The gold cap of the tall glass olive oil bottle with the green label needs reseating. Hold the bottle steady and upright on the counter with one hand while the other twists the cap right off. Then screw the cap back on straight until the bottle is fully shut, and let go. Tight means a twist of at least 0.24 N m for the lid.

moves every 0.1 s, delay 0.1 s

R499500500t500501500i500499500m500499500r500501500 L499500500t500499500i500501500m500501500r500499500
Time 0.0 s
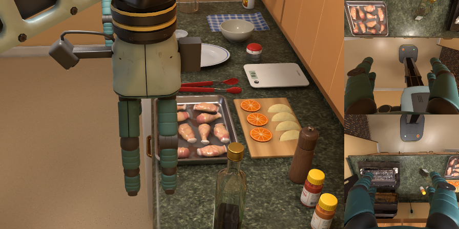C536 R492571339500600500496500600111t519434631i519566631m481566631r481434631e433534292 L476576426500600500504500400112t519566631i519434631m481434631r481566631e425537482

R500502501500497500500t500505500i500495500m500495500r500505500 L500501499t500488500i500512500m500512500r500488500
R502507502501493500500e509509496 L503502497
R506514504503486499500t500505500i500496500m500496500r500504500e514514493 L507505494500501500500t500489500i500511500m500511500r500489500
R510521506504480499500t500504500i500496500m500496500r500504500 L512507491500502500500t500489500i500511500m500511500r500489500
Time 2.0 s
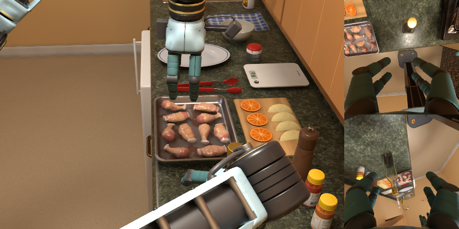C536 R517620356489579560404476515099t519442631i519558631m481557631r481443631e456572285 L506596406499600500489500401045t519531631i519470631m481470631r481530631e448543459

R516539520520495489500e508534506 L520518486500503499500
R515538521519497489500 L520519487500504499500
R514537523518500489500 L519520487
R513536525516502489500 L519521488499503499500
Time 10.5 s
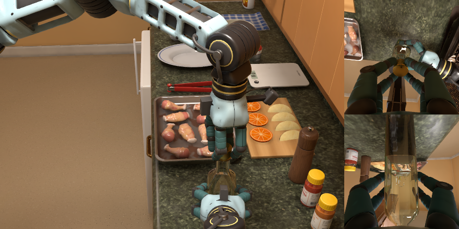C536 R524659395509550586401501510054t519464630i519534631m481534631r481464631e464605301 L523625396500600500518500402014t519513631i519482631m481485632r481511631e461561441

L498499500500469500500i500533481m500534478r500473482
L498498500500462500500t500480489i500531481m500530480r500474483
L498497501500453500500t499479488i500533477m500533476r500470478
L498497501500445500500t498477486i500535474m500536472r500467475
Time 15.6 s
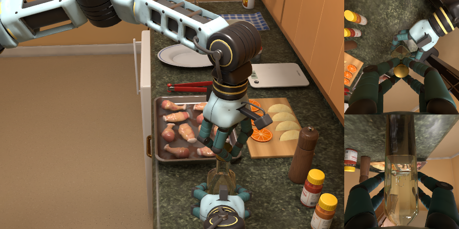C536 R524659395509550586401500510054t519464630i519534631m481534631r481464631e464605301 L524626396500600500426500433002t520508628i519489629m481492629r481507629e463567444

L498497501500439500500
L498497501500431500500t498480489i500534477m500531478r500468477e498494493
L498497500499428500500t498479487i500537473m500534474r500465472
L498497500500427500500t498478486i500538472m500534473r500464471
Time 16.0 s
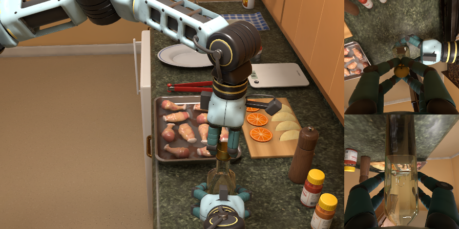C536 R524659395509550586401500510054t519464630i519534631m481534631r481464631e464605301 L524626396500600500484500401000t521506628i519490629m481494628r481507629e463566444

L498497500500427500500t498480487i500536473m500533474r500465472
L498497501500427500500t497481488i500535475m500530476r500466474
L498497501500427500500t496483490i500532478m500524482r500472479
L498497501500427500500t496485491i500530480m500521484r500474481e497493492
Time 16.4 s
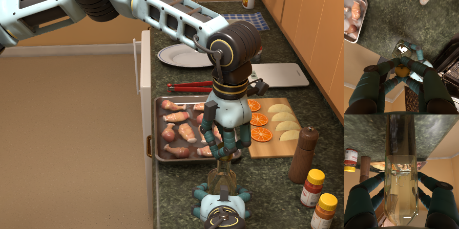C536 R524659395509550586401500510054t519464630i519534631m481534631r481464631e464605301 L524626396500600500562500421000t522505627i519491629m481499627r481504628e462563443

L498497501500427500500t496487492i500528482m500520486r500476483
L498497501500426500500t496487493i500526484m500518487r500478485
L498497500500426500500t496488494i500525485m500517489r500479486e499500496
L498497501500427500500
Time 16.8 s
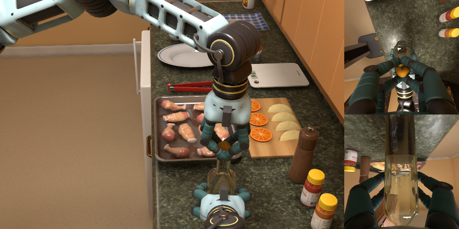C536 R524659395509550586401500510054t519464630i519534631m481534631r481464631e464605301 L524626396500600500600500492000t522505628i519490629m481499627r481504628e461561441

L498497501500427500500i500525486m500516489r500479487
L498497501500427500500t496488493i500524486r500480487e500502498
L498497501500427500500t496489494m500515490r500481488
L498497501500427500500i500523487e501504500
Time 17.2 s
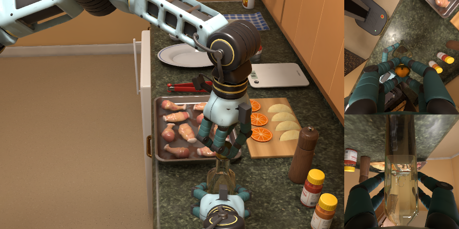C536 R524659395509550586400500510054t519464630i519534631m481534631r481464631e464605301 L524625396500600500573500568000t522506628i519490629m481499627r481504628e461560440

L498497501500427500500
L498497501500432500500m500514491r500482489
L498499501500439500500
L498500501500450500500
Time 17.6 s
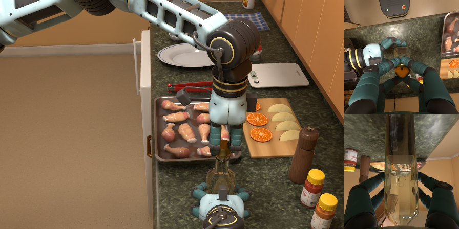C536 R524659395509550586401501510054t519464630i519534631m481534631r481464631e464605301 L524624396500600500502500600000t522506628i519490629m481498627r481504628e461560440

L498500501499461500500
L498497501499475500500
L498495501
L498495501
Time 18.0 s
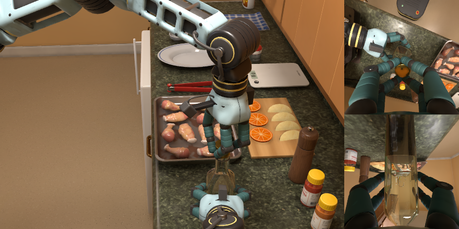C536 R524659395509550586401501510054t519464630i519534631m481534631r481464631e464605301 L524624396501600500461500592000t522506628i519490629m481498627r481504628e460559440

hold
hold
hold
L498489501
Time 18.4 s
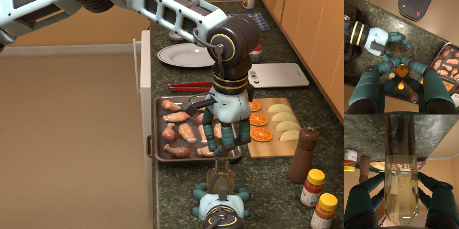C536 R524659395509550586401501510054t519464630i519534631m481534631r481464631e464605301 L524623396501600500459501591000t522506628i519490629m481498627r481504628e460558440

L498479501
L498470501
L498467500t497495498i500515493m500507496r500489494
L498473501
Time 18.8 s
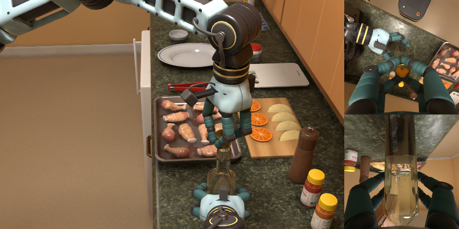C536 R524659395509550586401500510054t519464630i519534631m481534631r481464631e464605301 L524617396501600499459501591000t522506628i519490629m481498627r481504628e459556439

L498481500
L498491501m500507496
L498500501
L498511501i500514493r500490495
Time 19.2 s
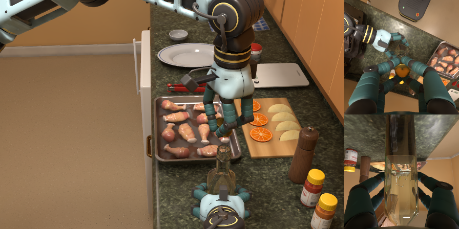C536 R524659395509550586401500510054t519464630i519534631m481534631r481464631e464605301 L523611396500600500459501591001t522506628i519490630m481498627r481504628e458555438

L498520501
L498523501
L499521501
L498514501
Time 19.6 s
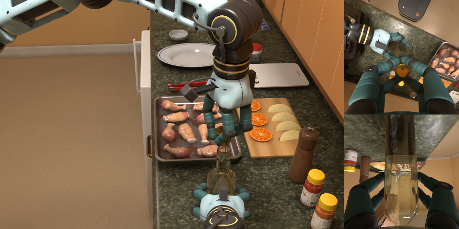C536 R524659395509550586401500510054t519464630i519534631m481534631r481464631e464605301 L523617396500600500459501591001t522506628i519489630m481498627r481504628e459556439

hold
hold
Lt497495498m500506497r500491495
hold
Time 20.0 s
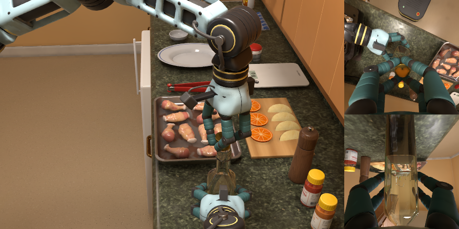C536 R524659395509550586401500510054t519464630i519534631m481534631r481464631e464605301 L523620396500600500459501591001t522506628i519489630m481498627r481504628e459557440

hold
L501501500
L502503499i500513494
L502505499
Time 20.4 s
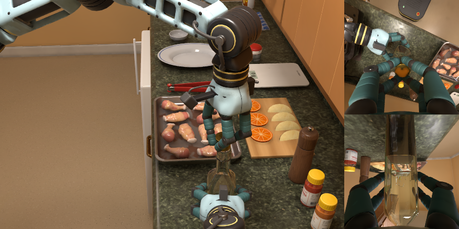C536 R524659395509550586401500510054t519464630i519534631m481534631r481464631e464605301 L524620396500600500459501591001t522507629i519490630m481497627r481504628e459557440

L501506500
L499505501
L497504500
L496502500
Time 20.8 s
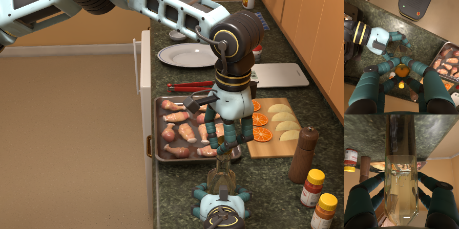C536 R524659395509550586401500510054t519464630i519534631m481534631r481464631e464605301 L524622396500600500459500591001t522507629i519489630m481497627r481504628e460559439

L496501500
L497501500
L498502501
L499503501t496494497i500516492m500508495r500489494
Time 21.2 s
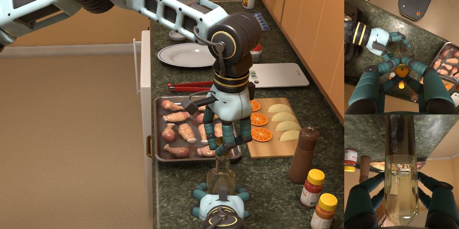C536 R524659395509550586401500510054t519464630i519534631m481534631r481464631e464605301 L524622396501600500459501591001t522507629i519489630m481497627r481504628e460558439

L500503501t496492496i500518491m500510494r500487493
Rt500532492i501452476m501452476 Lt497490495i500521489m500513492r500484491
L499503501i500522488m500514491r500483490
Lt497490495
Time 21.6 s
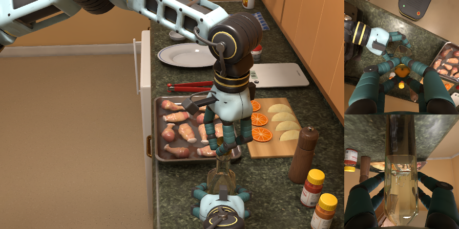C536 R524659395509550586401500510054t519464630i519534631m481534631r481464631e464605301 L524622396501600500459501591000t522506628i519490630m481498627r481504628e460559439

hold
hold
L500502501
L501501501
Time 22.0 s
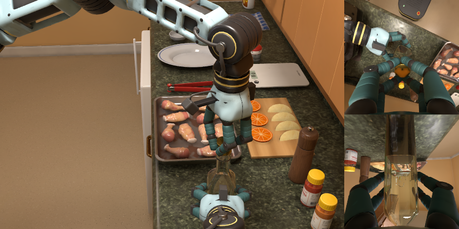C536 R524659395509550586401500510054t519464630i519534631m481534631r481464631e464605302 L524622396501600500459501591000t522506628i519490630m481498627r481504628e460559439

hold
L499501502
L497501502
L496501502
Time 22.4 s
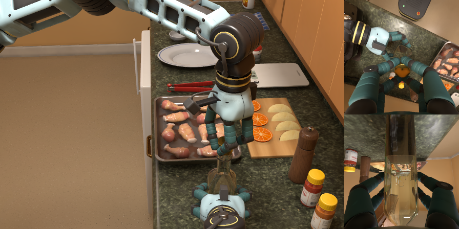C536 R524659395509550586401500510054t519464630i519534631m481534631r481464631e464605302 L525622396500600500459500591000t522506628i519490630m481498627r481504628e460559438

L496501500
L497501499
L498501498
L499501498
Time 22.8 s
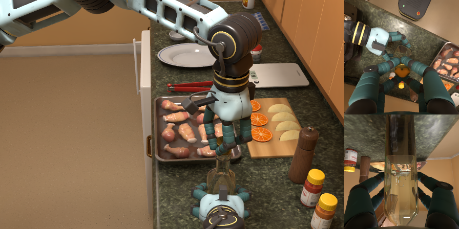C536 R524659395509550586401500510054t519464630i519534631m481534631r481464631e464605301 L524622396501600500459501591000t522506628i519490630m481498627r481504628e460558439

L500501499
L501501500
hold
L500501502500500500500
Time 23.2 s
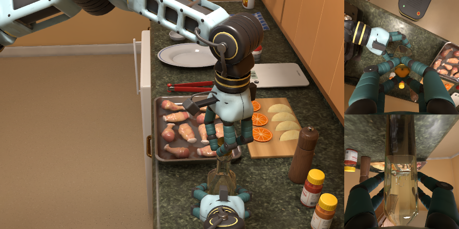C536 R524659395509550586401500510054t519464631i519534631m481534631r481464631e464605301 L524622396500600500459500591000t522506628i519490630m481498627r481504628e460559438

hold
L497502501
hold
L497501500t496495498i500515493m500507497r500489495
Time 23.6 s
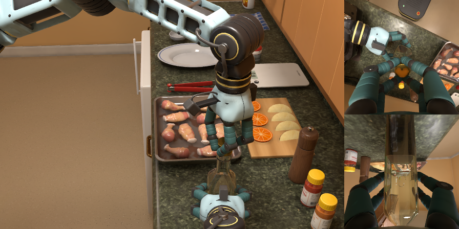C536 R524659395509550586401500510054t519464631i519534631m481534631r481464631e464605301 L525623396500600500459500591000t522506628i519490630m481498627r481504628e460559438

Lr500490495
hold
Li500514493m500507496
hold
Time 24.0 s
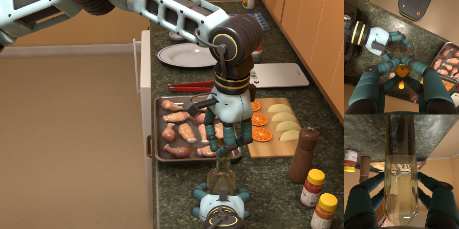C536 R524659395509550586401500510054t519464631i519534631m481534631r481464631e464605301 L524623396500600500459500591001t522506629i519490630m481498627r481505628e460559439

Lt497496498i500513494m500505497r500491496
Ri501452477m501452477r501549478 Lr500492496
L498502501i500512494m500504497
L498505501m500505497
Ri501452476m501452476r501549477 L499506501
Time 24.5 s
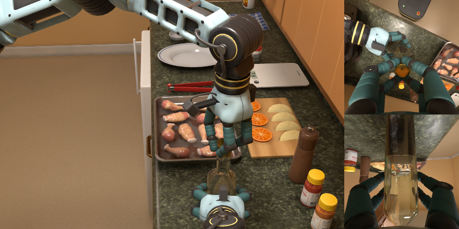C536 R524659395509550586401500510054t519464631i519534631m481534631r481464631e464605301 L524623396500600500459500591001t522507629i519490630m481497627r481505628e460559439

L499506501t497495498i500514494m500506497r500490495
L499504501500503500500t497494497i500514493m500507496
L498502501500508500500
L497500500500519500500
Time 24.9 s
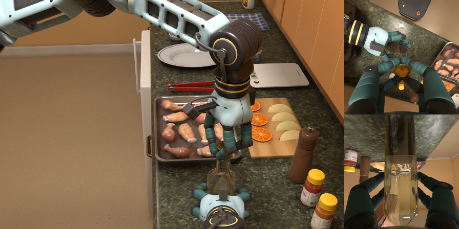C536 R524659395509550586401500510054t519464630i519534631m481534631r481464631e464605301 L524625396500600500459500591001t522507629i519490630m481497627r481505628e461560439

L497499500500531500500t497493497i500516492m500508495r500488493
L497499500500545500500i500517492m500509495
L497500500500556500500t497491495i500519490m500512493r500485491
L496500500500564500500t497490495i500521489m500514492r500483490
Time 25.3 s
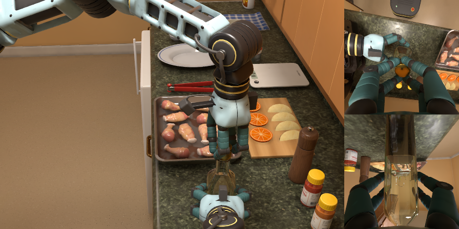C536 R524659395509550586401500510054t519464630i519534631m481534631r481464631e464605301 L524625396500600500488500599001t522506628i519490630m481497627r481505628e461561439

Ri501452476m501452476r501549477 L496499500500568500500i500522488m500514491r500482489
Ri501452476m501452476r501549477 L496499500500569500500
Ri501452476m501452476r501549477 L496499501500570500500
Ri501452476m501452476r501549477 L496499502500570500500e502504502
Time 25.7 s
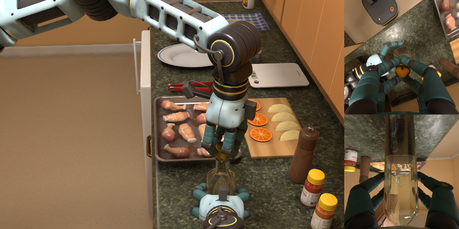C536 R524659395509550586401500510054t519464630i519534631m481534631r481464631e464605301 L524625395500600500558500582000t522506628i519490630m481498627r481505628e462563441

Ri501452476m501452476r501549477 L496499502500570500500
Ri501452476m501452476r501549477 L496499502500569500500m500513492r500483490
Ri501452476m501452476r501549477 L496499502500569501500
Ri501452476m501452476r501549477 L497499503500569501500
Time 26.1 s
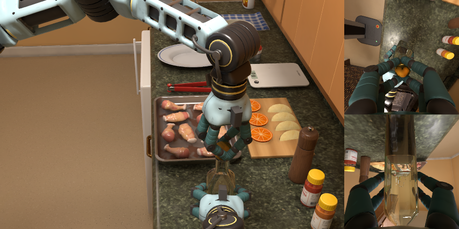C536 R524659395509550586401500510054t519464630i519534631m481534631r481464631e464605301 L523626396500600500599500517000t522506628i519490630m481498627r481505628e462564443

Ri501452476m501452476r501549477 L498499503500570500500
Ri501452476m501452476r501549477 L498499503499570500500i500520489m500512492
Ri501452476m501452476r501549477 L498499503500570500500
Ri501452476m501452476r501549477 L498499503500569500500
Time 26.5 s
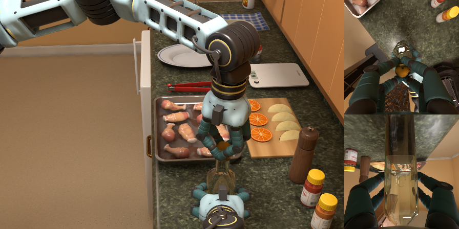C536 R524659395509550586401500510054t519464630i519534631m481534631r481464631e464605301 L523626397500600501582501442000t522506628i519490630m481498627r481505628e463566444

Ri501452476m501452476r501549477 L499499503500569500500
Ri501452476m501452476r501549477 L500499502500570501500
Ri501452476m501452476r501549477 L500499502500570501500
Ri501452476m501452476r501549477 L500499502500570501500e501504497
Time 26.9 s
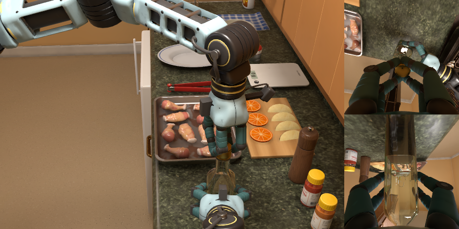C536 R524659395509550586401500510054t519464630i519534631m481534631r481464631e464605301 L523626397500600501517501401000t522506628i519490630m481498627r481505628e463568446

Ri501452476m501452476r501549477 L500499501499569501500
Ri501452476m501452476r501549477 L500499501500567500500
Ri501452476m501452476r501549477 L500499501500563500500
Ri501452476m501452476r501549477 L500499501500556500500
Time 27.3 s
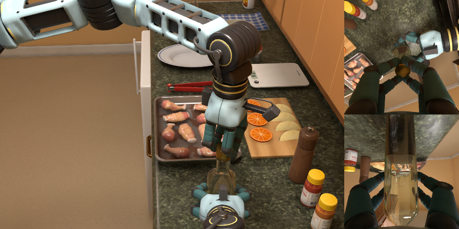C536 R524659395509550586401500510054t519464630i519534631m481534631r481464631e464604301 L524626397500600501451501413000t522506628i519490630m481498627r481504628e464569446

Ri501452476m501452476r501549477 L499498501500548501500
Ri501452476m501452476r501549477 L499498500500540501500t496493496m500511493r500484490
Ri501452476m501452476r501549477 L499498500500532500500i500519490m500509494r500484491
Ri501452476m501452476r501549477 L499498500500523500500t496495497i500519491m500508495r500484491
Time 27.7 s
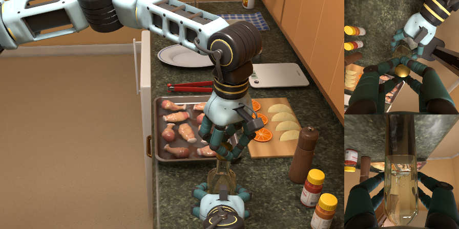C536 R524659395509550586401500511054t519464630i519534631m481534631r481464631e464604301 L524626397500600501407501462000t522504627i519489630m481500626r481507629e464571446

Ri501452476m501452476r501549477 Lt496496498i500518491m500507496
Ri501452476m501452476r501549477 L498498501r500484492
Ri501452476m501452476r501549477 L498498501500503500500
Ri501452476m501452476r501549477
